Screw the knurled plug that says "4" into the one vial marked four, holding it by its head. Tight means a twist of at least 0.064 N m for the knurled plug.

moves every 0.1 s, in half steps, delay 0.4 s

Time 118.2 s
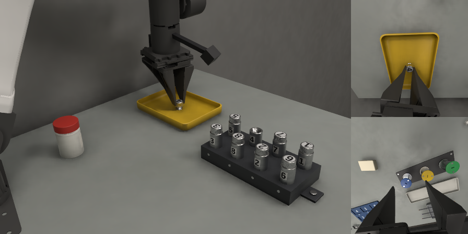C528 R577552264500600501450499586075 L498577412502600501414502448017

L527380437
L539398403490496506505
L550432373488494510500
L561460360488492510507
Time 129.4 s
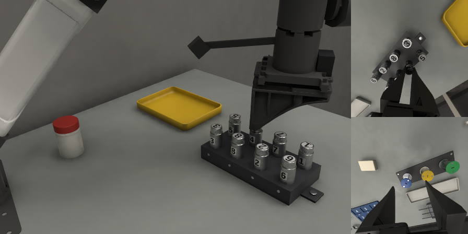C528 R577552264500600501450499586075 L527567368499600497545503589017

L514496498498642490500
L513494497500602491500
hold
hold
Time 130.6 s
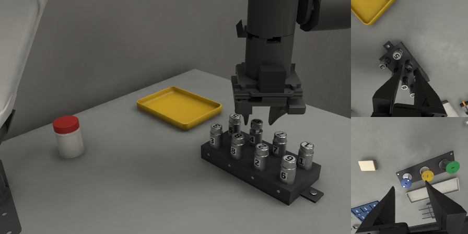C528 R577552264500600501450499586075 L527567368501600498600499500034

L494502486496326509500
L496502487495322511500
L496502487495322511500
L497500487493322510500
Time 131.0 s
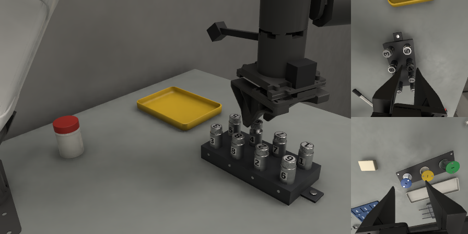C528 R577552264500600501450499586075 L527566368503600497582499558034

L499500488493322510500
L504500488493322510500
L508500488494322508500
L512500490494322508500
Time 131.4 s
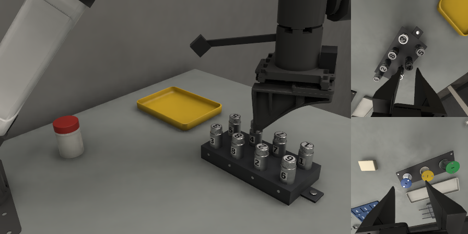C528 R577552264500600501450499586075 L529567368503600498516502599034

L513500493496322509500
L515496496497322505500
L518496500498324504500
L517496502499326502500
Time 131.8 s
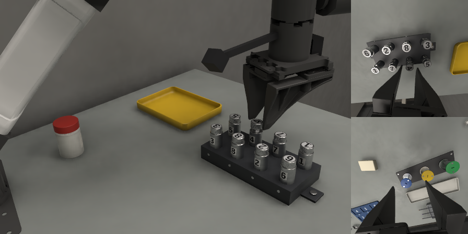C528 R577552264500600501450499586075 L528567368501600497442503581034

L515498505500340500500
L513498506500360500500
L513498506501390498500
L512498504502420496481
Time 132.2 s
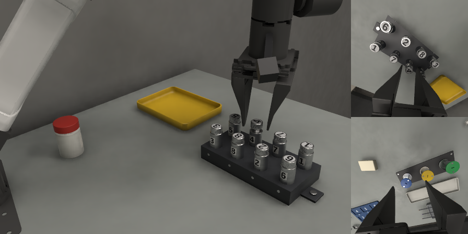C528 R577552264500600501450499586075 L527567368499600496401499517034

L512496504502446496500
hold
L504496502500482500495
hold
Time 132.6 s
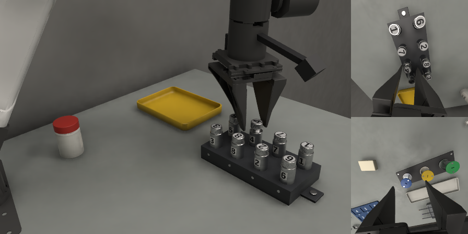C528 R577552264500600501450499586075 L527567368499600497408498461025

hold
L500496500501502498500
L491496496499528497500
L482496491500562496500
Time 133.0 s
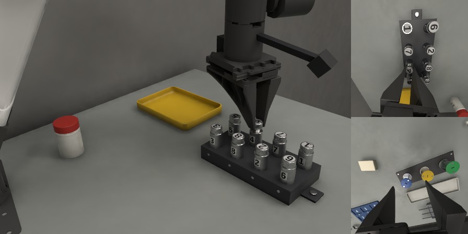C528 R577552264500600501450499586075 L528567368500600497414499450017

L480496490501604494500
L479496492500640496500
L482498496502666496500
L481498497501680498500
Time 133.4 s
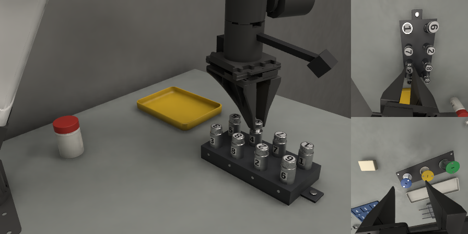C528 R577552264500600501450499586075 L528567368501600497411499454017

L484498501501686498500
L487496503501688498500
L490496506501690498500
L494496508501690498500
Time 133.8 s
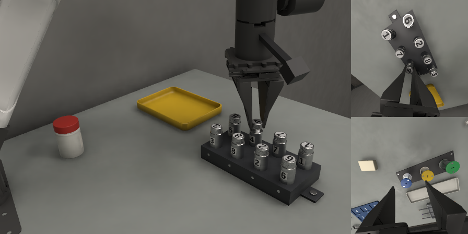C528 R577552264500600501450499586075 L528567367503600498401503515017

L498496508502688496500
L503496508502688496500
L506496510500688496500
L511496510501688494500
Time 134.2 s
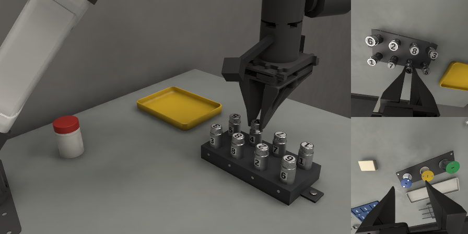C528 R577552264500600501450499586075 L528567367502600498446503584017

L515494510501688494500
L518494509500688491500
L519494507500688491500
L518494504500684491500
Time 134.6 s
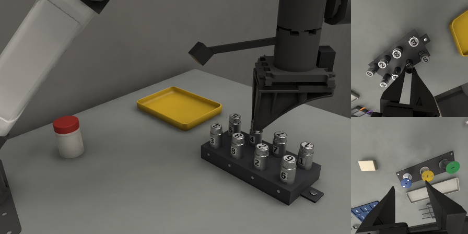C528 R577552264500600501450499586075 L527568367500600497526503597017

L514494503501666489500
L511494501500640491500
L510494498500602491500
hold
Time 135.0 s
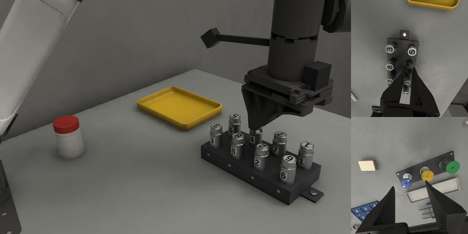C528 R577552264500600501450499586075 L527568368499600497588503546017

L510492498
hold
L509492500500508496517
L507494499500500496500
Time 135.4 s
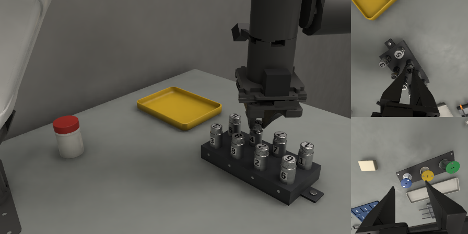C528 R577552264500600501450499586075 L527568368500600497600500493017

L503496499499488497500
L492494498499462497500
L481492497500432500500
L479492494499394502500
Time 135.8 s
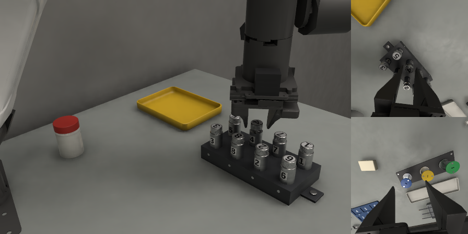C528 R577552264500600501450499586075 L527568368500600497599500487034

L484494492499364502500
L489498490497344505500
L490502488496332507500
L493500487496324509500
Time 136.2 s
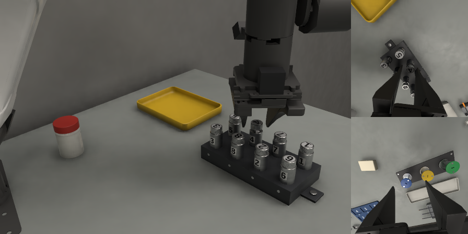C528 R577552264500600501450499586075 L526567368501600497600499507034

L493502487496322509500
L495500488495320511500
L497502487495320511500
L500500487495320511500
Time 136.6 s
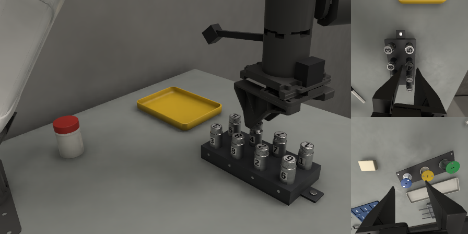C528 R577552264500600501450499586075 L528566368504600497573499569034

L502500487495320511500
L505500489495322511500
L511500492496320509500
L512502495496320509500
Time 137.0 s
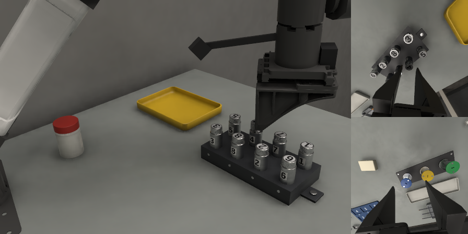C528 R577552264500600501450499586075 L529567368503600497501502600034

L513500497496320507500
L516496499498322504500
L517496502499324502500
L516498504500338500500
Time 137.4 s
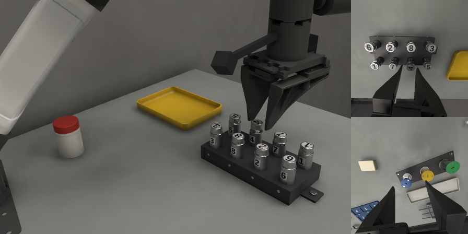C528 R577552264500600501450499586075 L528567368500600497429503571034

L513498506501358498500
L513498506501388498500
L513498506502418496481
L515498505502446496500
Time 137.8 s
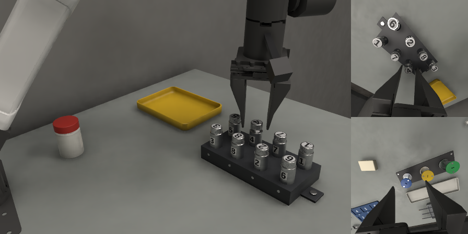C528 R577552264500600501450499586075 L527567367499600496400499501034

hold
L504496502500482500495
hold
hold
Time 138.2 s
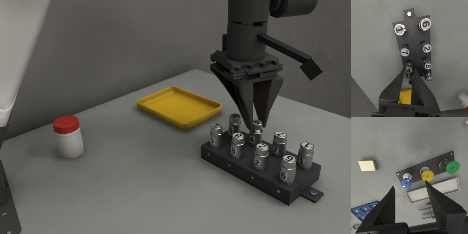C528 R577552264500600501450499586075 L528567368501600497410499457017

L500496500501502498500
L491498496501528498500
L481498493502560496500
L478498491502604496500
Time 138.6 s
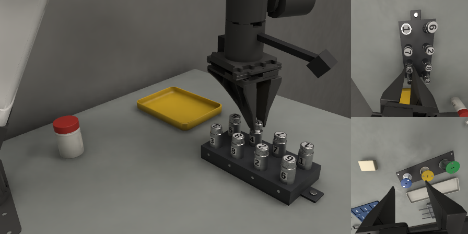C528 R577552264500600501450499586075 L528567368500600497413499451016

L477498493502638496500
L479498496502664496500
L481498502501678498500
L483498503501686498500
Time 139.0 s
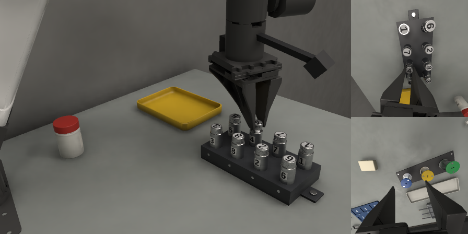C528 R577552264500600501450499586075 L528567368502600497406501465017

L487498504503688499500
L490498506501688498500
L496496509502686496500
L499496511502686496500
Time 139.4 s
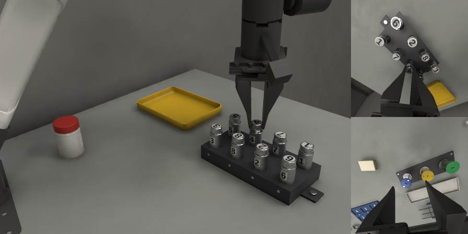C528 R577552264500600501450499586075 L528567367503600497407503536017

L504496511500686496500
L510496512500686496500
L514496512501686494500
L517496511501686494500
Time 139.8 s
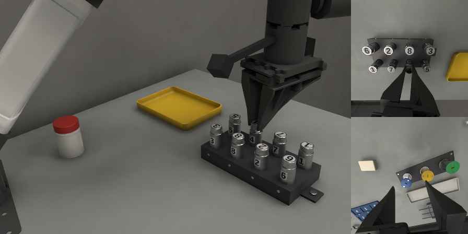C528 R577552264500600501450499586075 L528567367501600498464503593017

L520496510500686491500
L519494507501688489500
L518494504499684488500
L514494503499666488500
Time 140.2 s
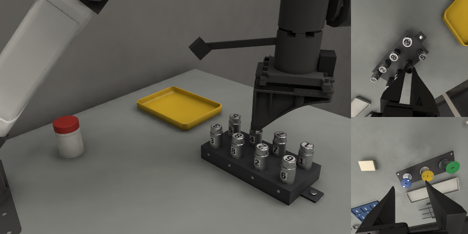C528 R577552264500600501450499586075 L527568367499600497544503590016

L513494500500640491500
L512494499500600491500
hold
hold
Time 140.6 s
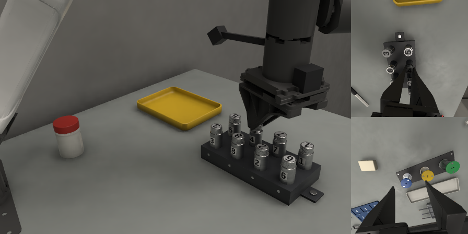C528 R577552264500600501450499586075 L527568368499600497595502530016

L507494499500506496517
L504494500501484498500
L493494496500450500500
L480496495500418500500
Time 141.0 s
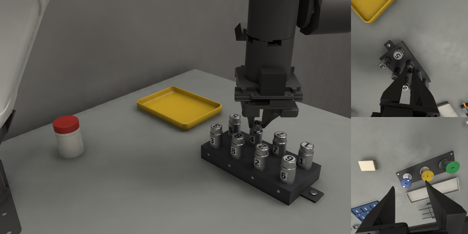C528 R577552264500600501450499586075 L527568368500600497600500491016

L473500491498380504500
L476500490497350505500
L487500489496326507500
L493500487496314509500
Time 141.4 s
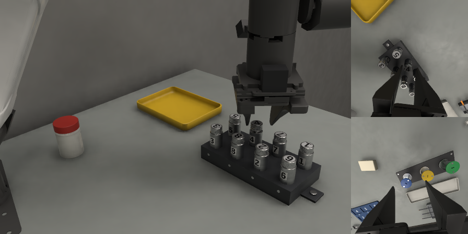C528 R577552264500600501450499586075 L528567368502600497600498503033

L496502487496306509500
L496502487495304511500
L498500486494304513500
L502500487494304513500
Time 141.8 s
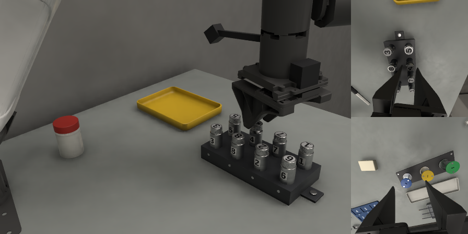C528 R577552264500600501450499586075 L528567368504600497576499565033

L504500488494304513500
L507500490495304511500
L511500492495304511500
L513500496496304509500
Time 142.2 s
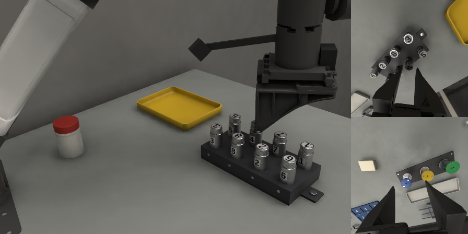C528 R577552264500600501450499586075 L529567368504600497500503600033

L514496498497302505500
L514496503500306504500
L513498504501322503500
L514498507502344501500
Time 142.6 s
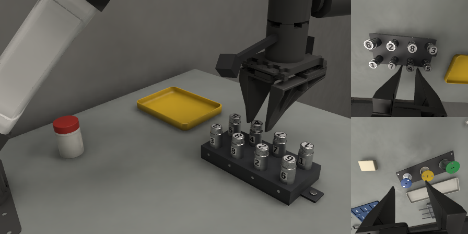C528 R577552264500600501450499586075 L528567368500600497424502565033

L513498506503378499500
L513498506502410496481
L513498506502442496500
L511498505502464496500
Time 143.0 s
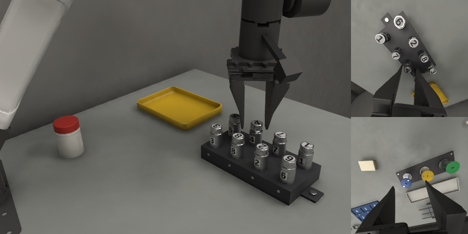C528 R577552264500600501450499586075 L527567367498600496401498488033

L504498502501482498496
hold
hold
L502498501501502498500
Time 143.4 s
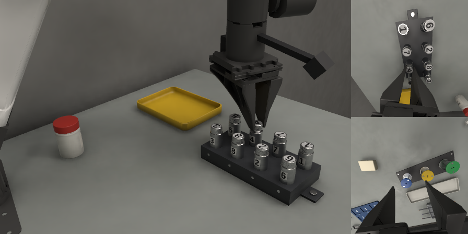C528 R577552264500600501450499586075 L528567368501600497411499454017

L490498497501528498500
L481498493501560498500
L478498491502602496500
L477498493502638496500
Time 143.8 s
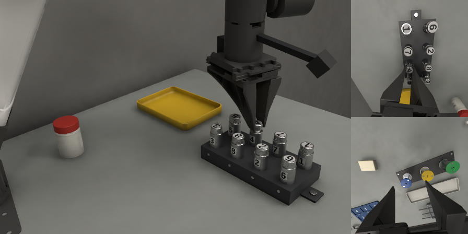C528 R577552264500600501450499586075 L528567368501600497412499452017

L479498496502664496500
L480498499503678499500
L483498503503684499500
L485498504503686499500
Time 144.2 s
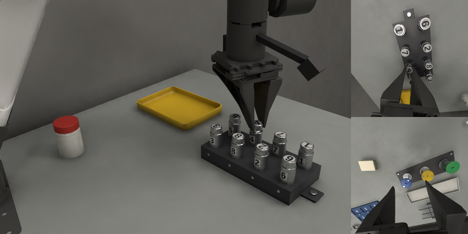C528 R577552264500600501450499586075 L528567367503600497402502479017

L490498506501686498500
L494498508501686498500
L499498511501686498500
L504496511502686496500
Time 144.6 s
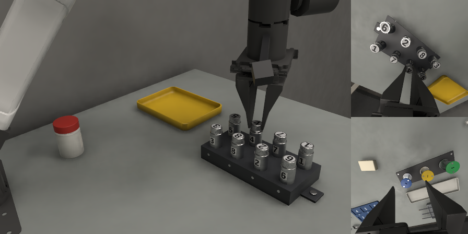C528 R577552264500600501450499586075 L528567367503600498417503555017

L508496511500686496500
L513496511501686494500
L515496510499686493500
L518496509500686491500
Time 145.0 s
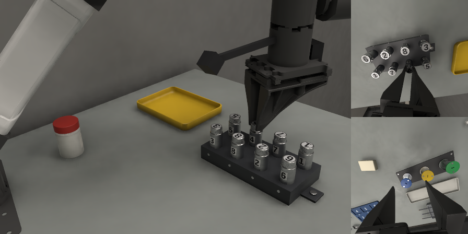C528 R577552264500600501450499586075 L527568367501600497484503599017

L519494507500688491500
L518494504499684488500
L514494503499666488500
L512494499500638491500
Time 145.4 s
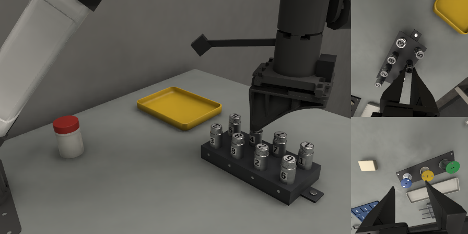C528 R577552264500600501450499586075 L527568368499600497561503579017

L512494499502600492500
hold
hold
hold
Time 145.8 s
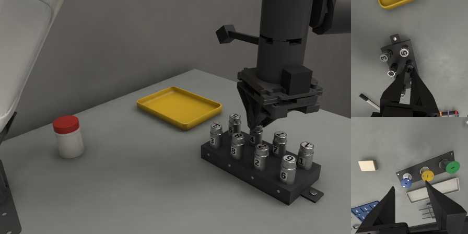C528 R577552264500600501450499586075 L527568368500600496599501514017

L506494501500502496517
L503494499499486497500
L490494497499456497500
L479496494500422500500
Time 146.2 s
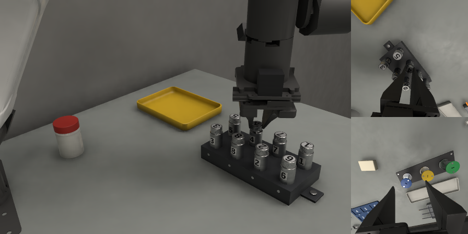C528 R577552264500600501450499586075 L527568368500600497599500490017

L478496491499382502500
L483496489498350504500
L492500489497326505500
L495502488496314507500
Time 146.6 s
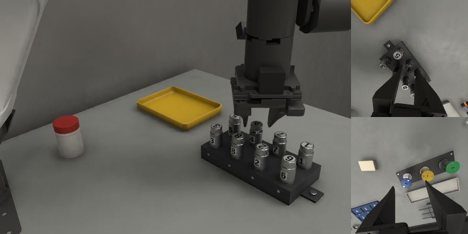C528 R577553264500600501450499586075 L527568368500600497600500500034

L496502487496306509500
L496500487495304511500
L498500486495302511500
L502500487494302513500
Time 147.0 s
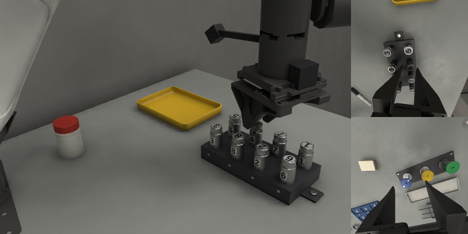C528 R577552264500600501450499586075 L527567368503600497578499563034

L506500487494302513500
L509500491495300511500
L511500492495300511500
L512500495496302509500
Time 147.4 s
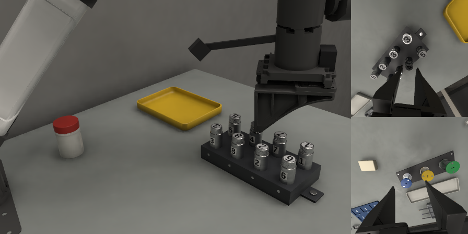C528 R577552264500600501450499586075 L529567368504600497503502600034

L514498498496304507500
L514496503498306504500
L513496504501322503500
L513496504502344501500
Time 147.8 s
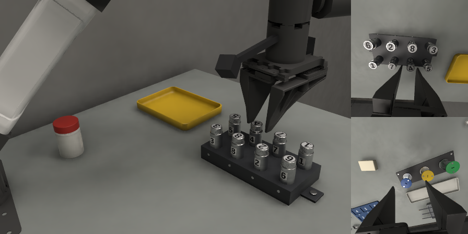C528 R577553264500600501450499586075 L528568368500600497424502565034

L515498505501378498500
L513498506502410496481
hold
L507498504501466498500
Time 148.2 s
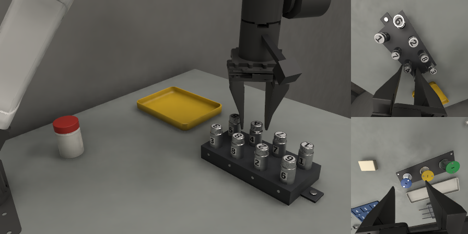C528 R577553264500600501450499586075 L527567368498600496401498489034

L504498502501482498496
hold
hold
L502498501501502498500
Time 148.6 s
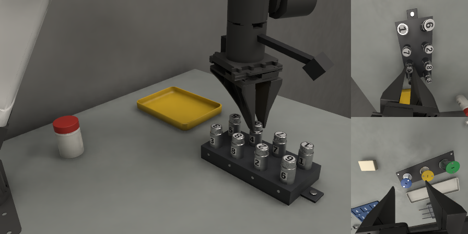C528 R577553264500600501450499586075 L528567368501600497411499455017

L493498496501528498500
L484498492502562496500
L479498492502602496500
L479498494502638496500
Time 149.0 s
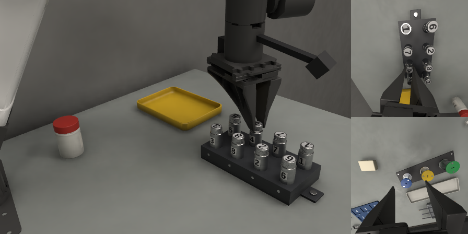C528 R577553264500600501450499586075 L528567368501600497412499452017

L481498497501662498500
L482498500503676499500
L483498503503682499500
L487498504501684498500
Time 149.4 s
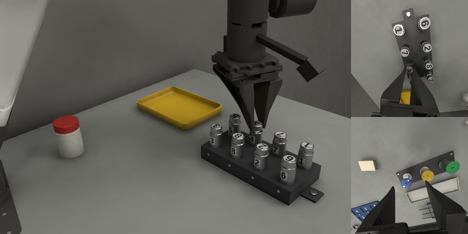C528 R577553264500600501450499586075 L528567367503600497402502481017

L490498506501686498500
L494498508501686498500
L497498510502686496500
L504496511500686496500
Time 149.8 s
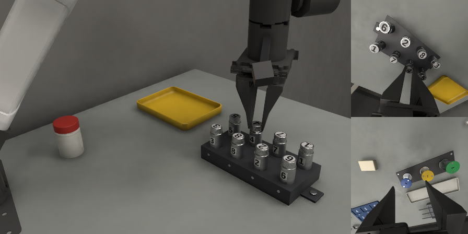C528 R577553264500600501450499586075 L528568367502600498417503555017

L508496511500686496500
L513496511501684494500
L515496510501686494500
L518494509500686491500
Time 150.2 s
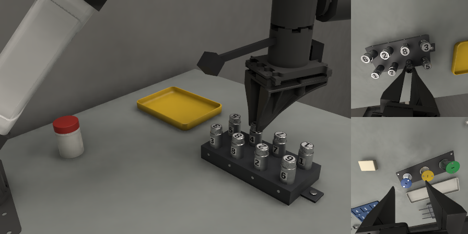C528 R577553264500600501450499586075 L527568367501600498484503599017

L519494507500686491500
L518494504501682489500
L514494503501664489500
L511494501500638491500
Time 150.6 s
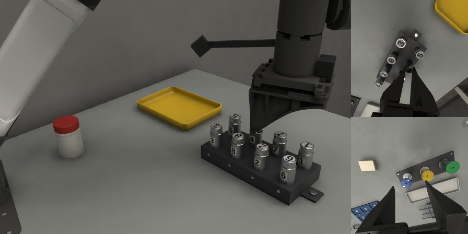C528 R577553264500600501450499586075 L527568367499600497561503579017

L512494499499600493500
hold
L510492498500536496500
hold
